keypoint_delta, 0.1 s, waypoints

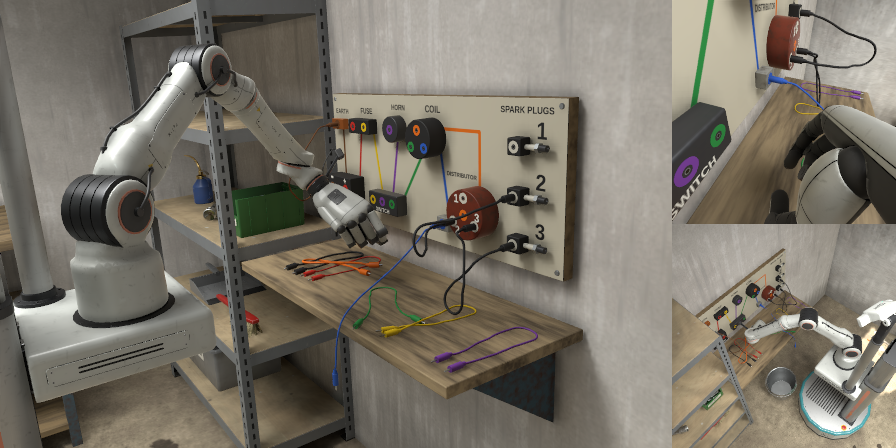R 69 461 1507, 41 87 26, 52 1 -86, 18, tips 24 39 155, 24 95 156, 9 61 105, -14 57 94, -31 56 84. Base. Camera 1315, -2 26 97, 100 7 0

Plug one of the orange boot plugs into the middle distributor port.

R478547546501500499506498491t500500499i500499500m500500500r500500500l500500500 B500500500
